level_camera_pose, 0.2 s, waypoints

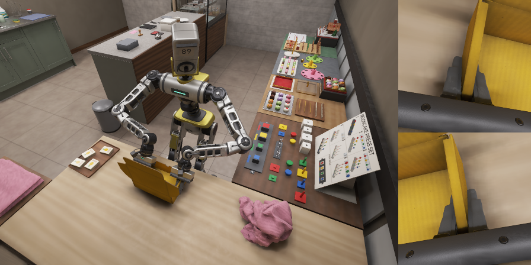R -310 905 612, -25 80 -55, -91 0 42, 9. L -105 907 520, -24 81 -53, -91 0 42, 9. Base. Camera 1780, 0 69 72, 100 0 0
R422726403475580445409500542009 L474727380476581447409500542009 B500500500

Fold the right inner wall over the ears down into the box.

R422730403475579444408500540008 L474732380475579444409501541008
